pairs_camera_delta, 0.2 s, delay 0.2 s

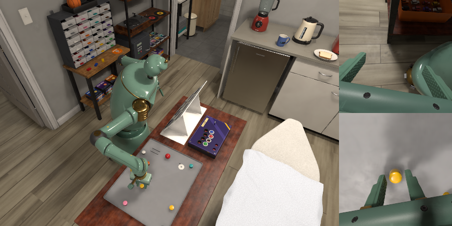R -159 416 1247, -3 71 71, -96 -23 18, 36. L -109 -145 2078, 43 87 23, -71 49 -51, 110. Base. Camera 1930, 3 -71 -71

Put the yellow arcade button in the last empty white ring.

R: position x=+0 y=+1 z=+1 grip=-31 | L: position x=+0 y=+0 z=+0 | base forward=+0 left=+0 turn_left=+0.0
